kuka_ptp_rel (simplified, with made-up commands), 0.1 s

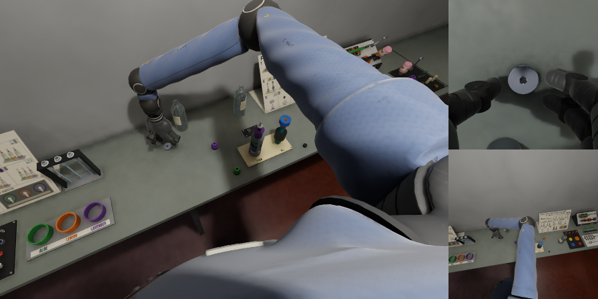R joints 82 12 -115 81 -63 -4 103, 777 24 41, 0 0 -100, 56 83 0, 49, tips 0 -36 176, 15 35 178, -15 35 178. Torso joints 907. Base. Head -21 57. Camera 125 -29 889, 51 -19 -84, -36 -93 0

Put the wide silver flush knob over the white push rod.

PTP_REL {A1 -0.45, A2 -0.14, A3 -0.10, A4 -0.59, A5 0.28, A6 -0.13, A7 -0.39}
GRIP(48.6)
